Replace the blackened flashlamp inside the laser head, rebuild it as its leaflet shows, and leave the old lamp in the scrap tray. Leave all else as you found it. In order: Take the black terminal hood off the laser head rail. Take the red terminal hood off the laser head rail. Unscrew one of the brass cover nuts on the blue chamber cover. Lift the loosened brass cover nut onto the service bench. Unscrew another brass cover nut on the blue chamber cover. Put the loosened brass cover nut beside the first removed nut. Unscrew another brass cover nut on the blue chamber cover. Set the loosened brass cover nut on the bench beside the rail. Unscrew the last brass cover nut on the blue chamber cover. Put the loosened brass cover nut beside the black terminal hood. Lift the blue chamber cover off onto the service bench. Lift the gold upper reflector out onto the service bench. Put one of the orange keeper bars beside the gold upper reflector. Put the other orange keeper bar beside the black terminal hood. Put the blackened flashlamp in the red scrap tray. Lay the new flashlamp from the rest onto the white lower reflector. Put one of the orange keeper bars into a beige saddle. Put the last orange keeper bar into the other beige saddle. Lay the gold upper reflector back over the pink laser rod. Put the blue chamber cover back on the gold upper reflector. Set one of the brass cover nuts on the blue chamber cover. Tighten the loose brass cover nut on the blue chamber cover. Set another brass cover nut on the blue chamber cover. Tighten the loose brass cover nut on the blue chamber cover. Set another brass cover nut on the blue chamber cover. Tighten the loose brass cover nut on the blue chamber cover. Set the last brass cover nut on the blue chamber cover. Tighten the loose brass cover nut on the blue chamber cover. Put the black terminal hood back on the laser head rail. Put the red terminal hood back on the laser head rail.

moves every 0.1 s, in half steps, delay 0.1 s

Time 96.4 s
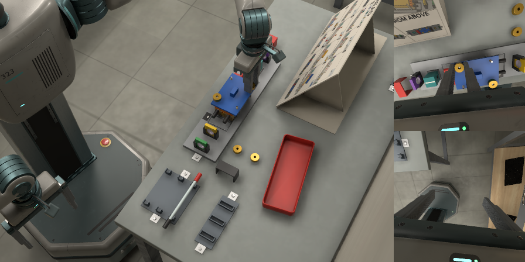C559 R392795365500600500430500429128e322740319 L521812476500600500462500407024e503747559

L498498500500348500500
L498498500500348500500
L498498500500348500500e502498496
L498498500500348500500
L498498500500348500500
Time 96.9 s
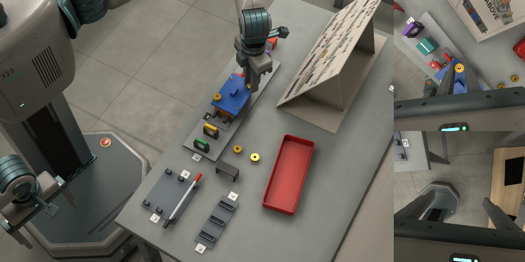C559 R392795365500600500430500429128e322739319 L521812476500600500563500422024e503746559

L498498500500348500500
L498498500500348500500e502498496
L498498500500348500500
L498498500500348500500
L498498500500348500500
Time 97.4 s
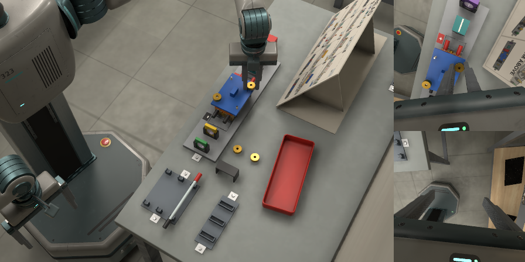C559 R392795365500600500430500429128e322739319 L521812476500600500598500518024e503746559

L498496500500348500500e502496496
L498496500500348500500
L498496500500348500500
L496496500500348500500
L496496500500348500500e500496500
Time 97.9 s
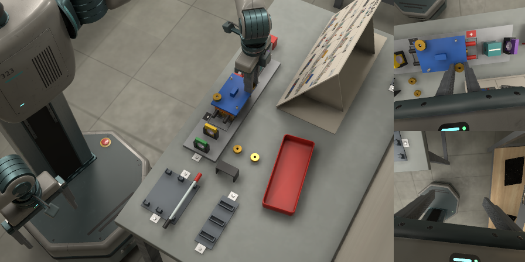C559 R392795365500600500430500429128e322739319 L521812476500600500532500595024e503746559

L498496500500348500500
L498496500500348500500
L498496500500348500500
L498496500500348500500e502496496
L498496500500348500500
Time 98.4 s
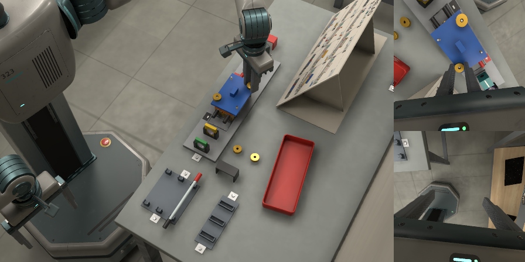C559 R392795365500600500430500429128e322740319 L521812476500600500432500574024e503746559

L498496500500348500500
L498496500500398500500
L498496500500490500500
L498496500500576500510
L498496500500628500500e502496496
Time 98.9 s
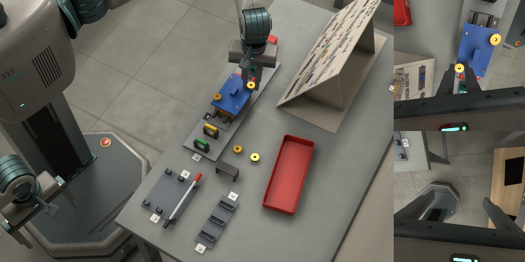C559 R392795365500600500430500429128e322739319 L521812476500600500406500534032e503746559

L496498500500646500500
L496498500500652500500
L496498500500652500500
L498498502500652500500
L498498502500652500500e500498500
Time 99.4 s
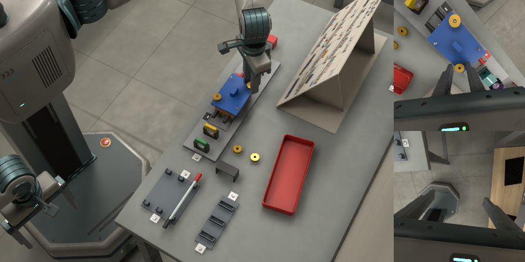C559 R392795365500600500430500429128e322739319 L521812476500600500482500598034e503746559

L498498502500652500500
L498498500500652500500
L498496500500652500500
L498498500500652500500e504500492
L498498500500652500500
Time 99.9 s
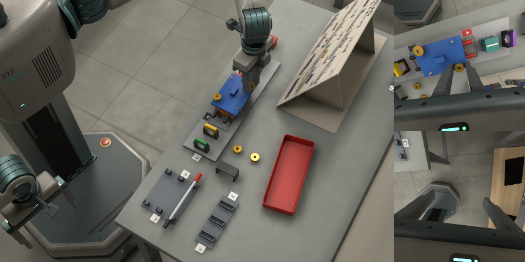C559 R392795365500600500430500429128e322740319 L521812476499600500578500563034e503746559

L496498500500652500500
L496498500500652498500
L496498500500652498500e502496494
L498498500500652498500
L498498500500652500500
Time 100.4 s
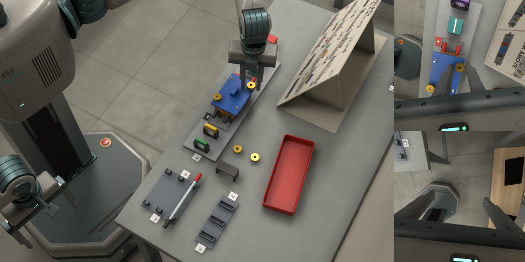C559 R392795365500600500430500429128e322739319 L521812476500600500593500462034e503746559

L498498500500652500500
L498498500500652500500
L498498502500652500500e500498500
L498498502500652500500
L498496500500652500500
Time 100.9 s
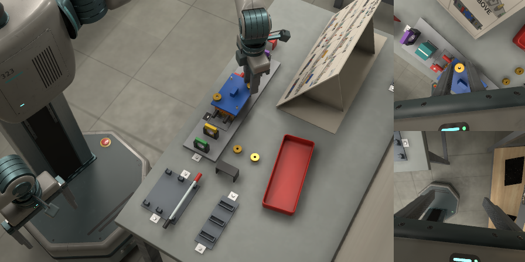C559 R392795365500600500430500429128e322739319 L521812476500600500511500401034e503746559

L498498500500652500500
L498498500500652500500
L498498500500652500500e500496500
L498496500498636500500
L498496500498594500500
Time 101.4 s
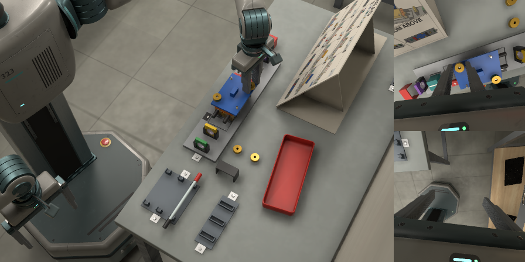C559 R392795365500600500430500429128e322740319 L522812476500600500419500441034e503746559

L496498500500550500500
hold
hold
L498498500
L498498500500498500479
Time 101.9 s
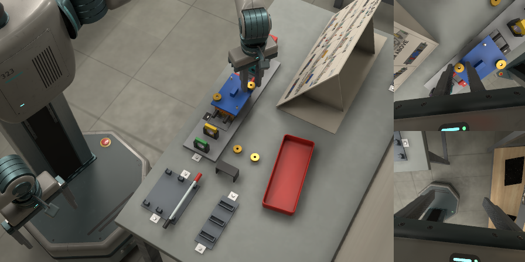C559 R392795365500600500430500429128e322740319 L521812476500600500408500461034e503746559

L498498502500466500500
L498498500500420500500
L498498500500378500500
L498498500500356500500
L498498500500350498500e502498496
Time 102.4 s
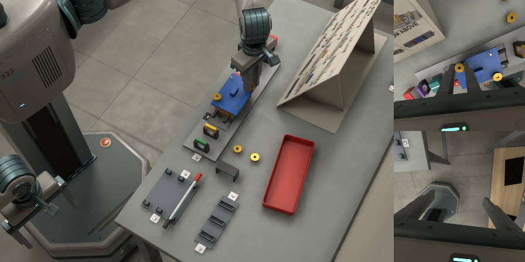C559 R392795365500600500430500429128e322739319 L521812476500600500442500419024e503746559

L498498500500348498500
L498498500500348500500
L498498500500348500500
L498498500500348500500e502498496
L498498500500348500500
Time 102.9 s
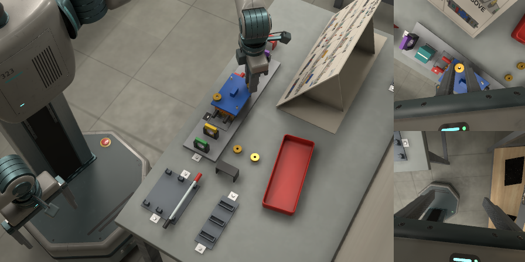C559 R392795365500600500430500429128e322739319 L521812476500600500543500410024e503746559

L498498500500348500500
L498498500500348500500e502496496
L498498500500348500500
L498498500500348500500
L498498500500348500500
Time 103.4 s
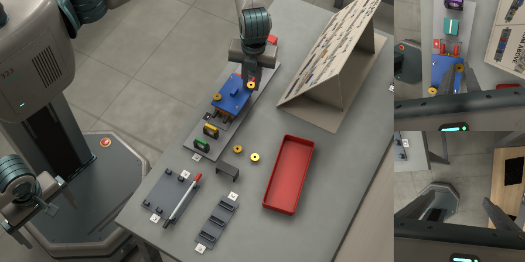C559 R392795365500600500430500429128e322739319 L521812476500600500600500494024e503746559

L498498500500348500500e502494494
L498498500500348500500
L498498500500348500500
L498498500500348500500
L498498500500348500500
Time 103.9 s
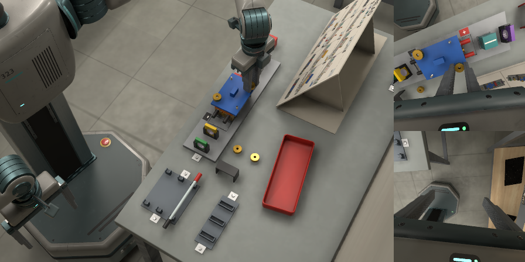C559 R392795365500600500430500429128e322740319 L521812476500600500553500585024e503745559

L498498500500348500500
L498498500500348500500e500494500
L498498500500348500500
L498498500500348500500
L498498500500348500500
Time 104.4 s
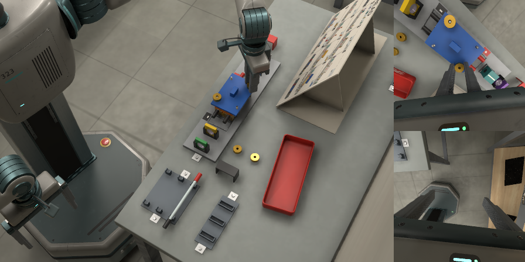C559 R392795365500600500430500429128e322740319 L521812476500600500451500587024e503745559

L498498500500348500500
L498498500500348500500
L498498500500390500500
L498498500500480500500e502496496
L498498500500568500510
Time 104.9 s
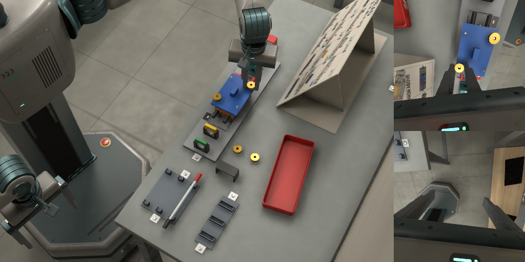C559 R392795365500600500430500429128e322740319 L521812476500600500402500521024e503746559

L498498500500624500500
L496500500500646500500
L496498502500650500500e500498500
L496498502500652500500
L498498502500652500500
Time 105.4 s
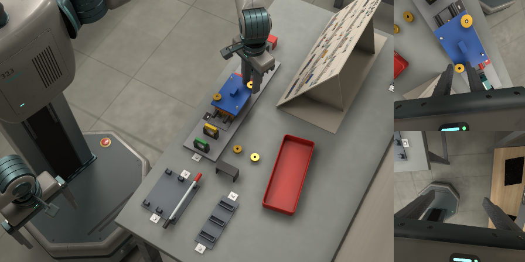C559 R392795365500600500430500429128e322739319 L521812476500600500460500592034e503745559

L498498500500652500500
L498498500500652500500
L498496500500652500500e502496496
L498498500500652500500
L498498500500652500500
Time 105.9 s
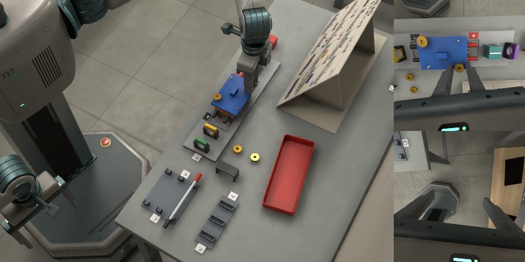C559 R392795365500600500430500429128e322739319 L521812476499600500561500579034e503746559

L498498500500652498500
L498498500500652498500
L498498500500652498500e502500496
L496498500500652500500
L498496500500652500500
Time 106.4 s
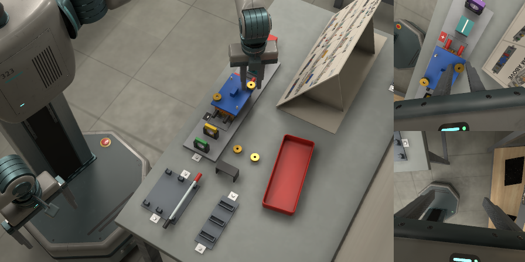C559 R392795365500600500430500429128e322739319 L522812476500600500599500485034e503746559

L496498500500652500500
L498498500500652500500e502494494
L498498500500652498500
L498496500500652498500
L498496502500652498500
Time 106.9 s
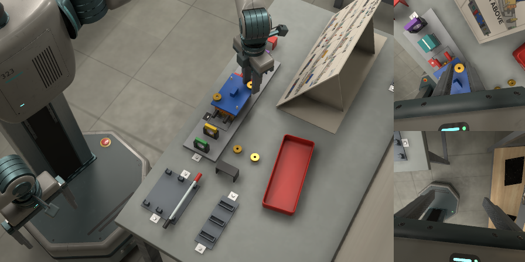C559 R392795365500600500430500429128e322740319 L521812476500600500534500406034e503746559

L498498502500652500500
L498498500500652500500
L498498500500652500500e502500496
L498498500500652500500
L498498500500630500500
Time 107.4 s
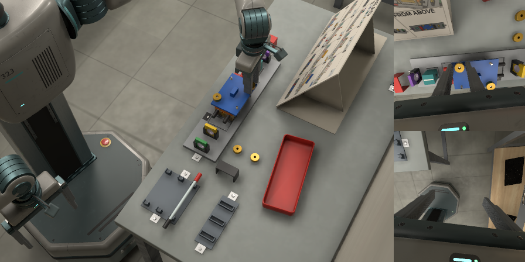C559 R392795365500600500430500429128e322739319 L522812476500600500434500425034e503746559

L496498500500546500500
L498496500500456500479e502498496
L498496500500386500500
L498496500500358500500
L498496500500350500500e502496496
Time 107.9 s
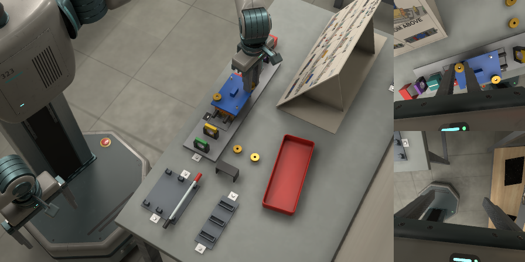C559 R392795365500600500430500429128e322740319 L521812476500600500449500414024e503746559

L498496500500348500500
L498496500500348500500
L498496500500348500500
L498496500500348500500e502498496
L498496500500348500500
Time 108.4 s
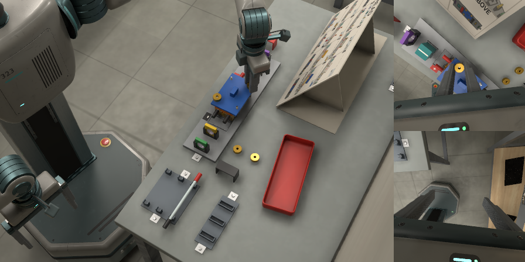C559 R392795365500600500430500429128e322739319 L521812476500600500551500414024e503746559

L498496500500348500500
L498494500500348500500
L498494500500348500500e502492494
L498494500500348500500
L498494500500348500500
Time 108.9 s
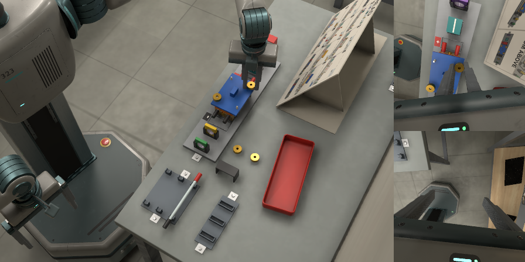C559 R392795365500600500430500429128e322739319 L521812476500600500600500503024e503746559

L498494500500348500500
L498494500500348500500
L496494500500348500500
L496494500500348500500e502492494
L496494500500348500500
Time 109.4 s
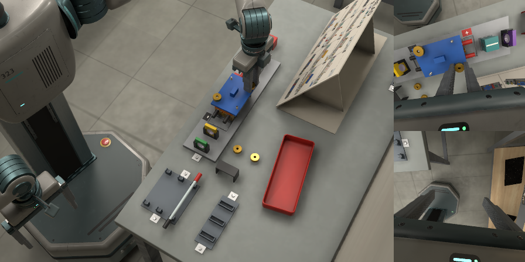C559 R392795365500600500430500429128e322739319 L521812476500600500546500589024e503746559

L496492500500348500500
L496492500500348500500
L498492500500348500500
L498498502500348500500
L498498500500348500500e502498496
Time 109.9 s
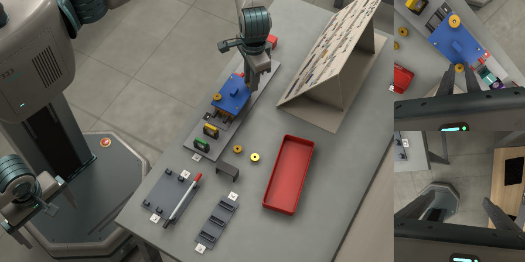C559 R392795365500600500430500429128e322739319 L521811476500600500444500583024e503745559

L498498500500348500500
L498496500500352500500
L498496500500386500500
L496498500500432500500
hold
